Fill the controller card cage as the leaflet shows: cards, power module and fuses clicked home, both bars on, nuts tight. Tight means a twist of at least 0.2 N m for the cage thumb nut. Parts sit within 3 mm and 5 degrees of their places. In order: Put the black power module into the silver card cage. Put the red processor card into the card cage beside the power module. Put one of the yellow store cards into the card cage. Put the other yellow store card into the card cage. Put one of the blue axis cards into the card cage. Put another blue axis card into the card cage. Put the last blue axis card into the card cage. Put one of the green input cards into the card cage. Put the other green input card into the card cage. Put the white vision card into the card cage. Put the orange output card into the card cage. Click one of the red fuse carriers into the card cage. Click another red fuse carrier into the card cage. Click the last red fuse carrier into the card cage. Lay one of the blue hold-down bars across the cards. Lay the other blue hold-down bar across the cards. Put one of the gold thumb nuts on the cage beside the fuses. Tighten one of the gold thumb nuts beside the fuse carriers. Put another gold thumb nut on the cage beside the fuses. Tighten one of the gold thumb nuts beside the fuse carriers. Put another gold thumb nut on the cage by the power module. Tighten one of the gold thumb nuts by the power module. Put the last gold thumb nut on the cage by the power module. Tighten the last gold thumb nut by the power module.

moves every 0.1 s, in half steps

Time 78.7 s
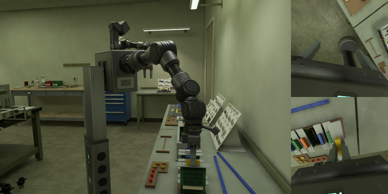C509 R548597462500600499485499401013e523488509 L507535786500600500550500413110e446453787

R510414550
R514446583
R517474605
R518492615
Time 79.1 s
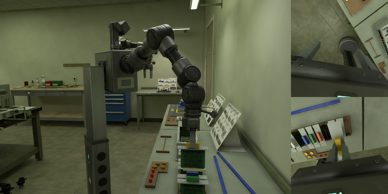C509 R551587479500600499485499401013e520471512 L507535787500600500550500413110e446453787

R518498617e492470508
R516500615
R518500615
R516500617
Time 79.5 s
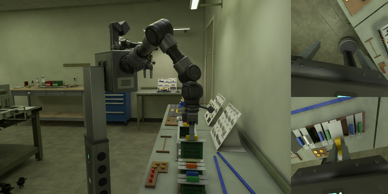C509 R555587502500600499485499401013e519466514 L507535786500600500550500413110e446453787

R516500617
R516498617
R518500617
R518500617
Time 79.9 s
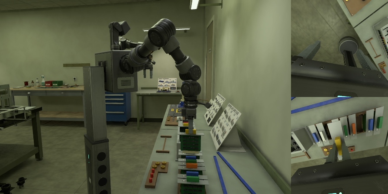C509 R558587525500600499485499401013e522466515 L507535787500600500550500413110e446453787

R518500615
R516500617
R516500617
R516500617
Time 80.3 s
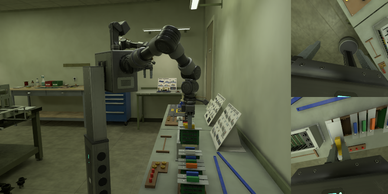C509 R561587548500600499485499401013e529474515 L507535787500600500550500413110e446453787

R518500619
R515500603
R511500566
R506500534
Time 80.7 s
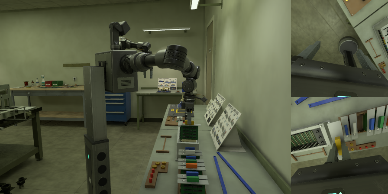C509 R564587565500600500484500401013e537494516 L507535787500600500550500413110e446453787

R501500518
R499498516
R501498516
R503500518
